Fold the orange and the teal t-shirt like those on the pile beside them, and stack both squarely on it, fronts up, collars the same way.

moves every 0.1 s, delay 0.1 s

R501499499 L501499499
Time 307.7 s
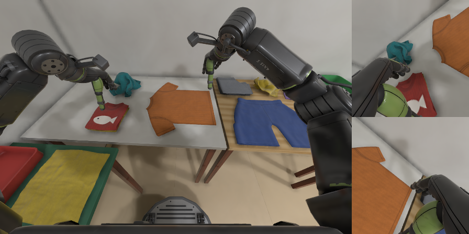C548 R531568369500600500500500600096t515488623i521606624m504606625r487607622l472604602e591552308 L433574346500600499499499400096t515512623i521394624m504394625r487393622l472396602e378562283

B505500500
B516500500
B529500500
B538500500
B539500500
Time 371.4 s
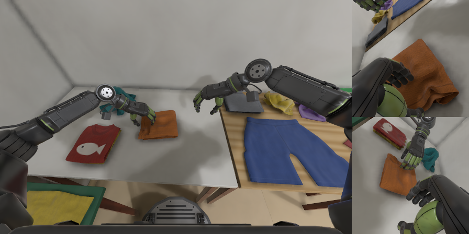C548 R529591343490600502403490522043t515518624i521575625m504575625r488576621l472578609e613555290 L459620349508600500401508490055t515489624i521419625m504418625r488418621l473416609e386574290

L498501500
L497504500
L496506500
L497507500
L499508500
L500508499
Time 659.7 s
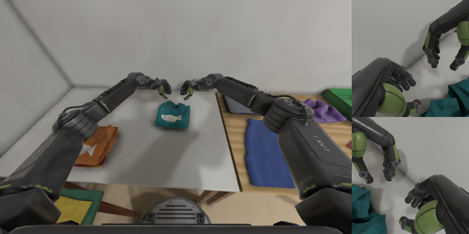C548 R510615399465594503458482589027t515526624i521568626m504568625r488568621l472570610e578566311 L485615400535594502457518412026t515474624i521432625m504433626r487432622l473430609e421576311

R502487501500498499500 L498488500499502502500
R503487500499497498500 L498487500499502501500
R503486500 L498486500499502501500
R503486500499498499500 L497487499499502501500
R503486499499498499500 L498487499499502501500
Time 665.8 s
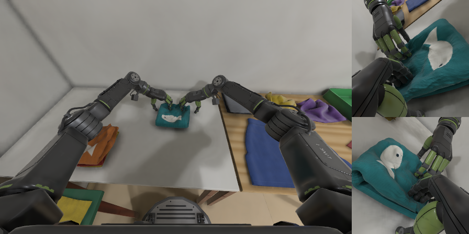C548 R516623376486599503402486516063t515508624i521585626m504585625r488586622l472588609e582573308 L479624380514599501401514494063t515492624i521415625m504415625r487414622l472412610e424577312

R498502499t500504500i500496500m500495500r500495500l500495500 L502500499r500505500l500503499
R497502499t500503500i500495500m500495500r500495500l500495500 L502500499500500499500t500495500i500505500m500504500r500505500l500503499
R496502499500500501500t500503500i500495500m500495500r500495500l500495500 L502500499t500496500i500505500m500504500r500505500l500503500
R496502499t500504500i500495500m500494500r500495500l500495500 L503500499t500496500i500505500m500504500r500505500l500505500
R497502499i500495500m500494500r500495500l500495500 L503500499t500496500i500505500m500504500r500505500l500506500
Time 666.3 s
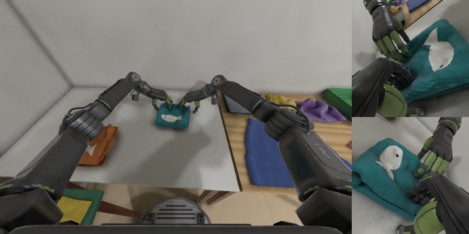C548 R515623376486599503402486516053t515511625i521579626m504578626r488579622l472580609e582573309 L480624380515599501401515494049t515486624i521422625m504421625r487422622l472418609e425577312

R497502499500500501500i500494500m500494500r500495500l500495500 L503500499500500499500t500496500i500505500m500504500r500506500
R497502499t500505500i500494500m500494500r500495500l500495500 L502500499t500496500i500505500m500504500r500506500l500505500
R497502499500500501500i500494500m500494500r500495500l500495500 L502500499501500499500t500496500i500505500m500504500r500506500l500505500
R497503499500500502500t500506500i500494500m500494500r500495500l501495500 L503501499t500496500i500505500m500504500r500506500l500505500
R497503499t500506500i500494500m500494500r500495500l501495500 L503501499500500499500t500496500i500505500m500504501r500506500l500505500
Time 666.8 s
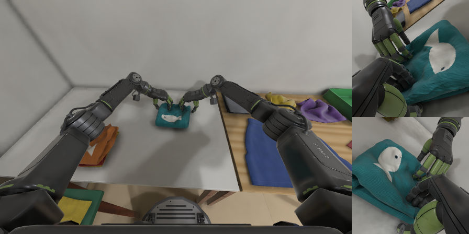C548 R514623377485599503402485516041t515514625i521571626m504570626r488571622l472572609e581573309 L481624380516599501401516494038t515481624i521429625m504427625r487430622l472426609e425577312

R497503499t500507500i500494500m500494500r500495500l500495500 L503501499t500495500i500505500m500504501r500506500l500505500
R497503499500500501500t501507500i500493500m500494500r500495500l500495500 L502501499500500498500t500495500i500505500m500504500r500506500l500505500
R497503499500500502500t500507499i500493499m500494499r500495500l500495500 L502501499t500495500i500505500m500505500r500506500l500505500
R497503499t500507499i500493499m500493499r500495500l500495500 L502501499500500499500t500495500i500506500m500506500r500506500l500505500
R498503499500500502500t500507500i500493500m500494500r500495500l500495500 L503501499500500498500t500495500i500506500r500506500l500505500
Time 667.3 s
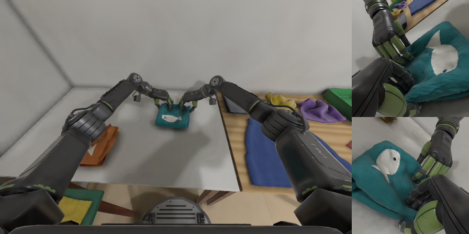C548 R512623377483598503403482516026t515522625i521563626m504562626r488564622l472564609e580574309 L483624381518598501402518494026t515475624i521435626m504433625r487439622l472433609e426578312

R498503499501500502500m500495500r500494500l500495500 L502501499500500498500t500495500i500506500m500506500r500506499l500505500
R498503499501500502500t500505500i500494500m500494500r500494500l500495500 L502501499500500498500t500495500i500507500m500506500r500506499l500505500
R498504499500500503500t500507499i500492499m500494499r500494500l500495500 L502501499500500497500t500495500i500507500m500506500r500506500l500505500
R498504499500500503500t500507500i500492499m500494500r500494500l500495500e498502500 L501502499500500497500t500494500i500508500m500506500r500505500l500505500
R499504499500500504500t500507500i500493499m501494500r500494500l500494500 L501502499501500496500t500493500i500508499m500506500r500505500l501505500
